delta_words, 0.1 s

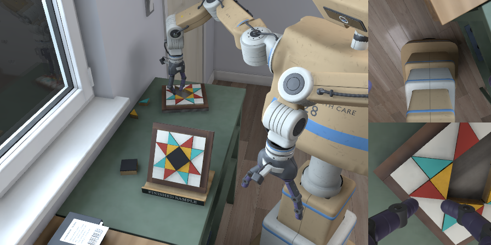R -53 821 1331, 0 100 0, 62 0 78, 24, tips 0 -20 146, 0 20 147. L 190 657 561, 0 100 0, -73 0 68, 126, tips 0 75 146, 0 -74 147. Base. Camera 1730, -2 60 80, 100 3 0

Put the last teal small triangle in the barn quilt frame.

R away 1 tipaway 0t500500500i500500500 L away 1 B463478529
